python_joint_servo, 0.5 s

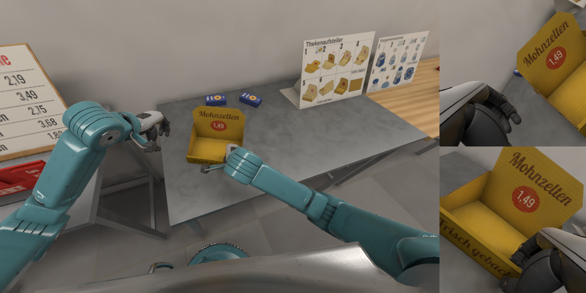R joints 34 18 -53 124 -4 -105 71, 436 -71 18, 4 12 -99, 97 -26 1, 7, tips 15 37 122, 20 59 124, 5 60 124. L joints 44 31 -33 128 29 -92 32, 503 140 127, 13 -4 -99, -94 31 -14, 38, tips 15 -6 122, 21 -62 123, 5 -55 111. Torso joints 253. Base. Camera 164 -9 499, 60 -7 -80, -12 -99 0
right.servo_j([0.585, 0.307, -0.933, 2.171, -0.067, -1.828, 1.234])
right.gripper.move(0.007)
right.move_thumb(0.015, 0.037, 0.122)
right.move_index(0.020, 0.059, 0.124)
right.move_middle(0.005, 0.060, 0.124)
left.servo_j([0.769, 0.533, -0.573, 2.228, 0.502, -1.610, 0.556])
left.gripper.move(0.038)
left.move_thumb(0.015, -0.006, 0.122)
left.move_index(0.021, -0.062, 0.123)
left.move_middle(0.005, -0.055, 0.111)
torso.move(0.253)
base.move(0.000, 0.000, 0.000)

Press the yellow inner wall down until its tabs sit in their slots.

right.servo_j([0.585, 0.306, -0.932, 2.170, -0.066, -1.829, 1.233])
right.gripper.move(0.000)
right.move_thumb(0.019, 0.057, 0.114)
right.move_index(0.020, 0.044, 0.118)
right.move_middle(0.005, 0.053, 0.121)
left.gripper.move(0.096)
left.move_thumb(0.015, 0.012, 0.123)
left.move_index(0.021, -0.106, 0.125)
left.move_middle(0.004, -0.106, 0.125)
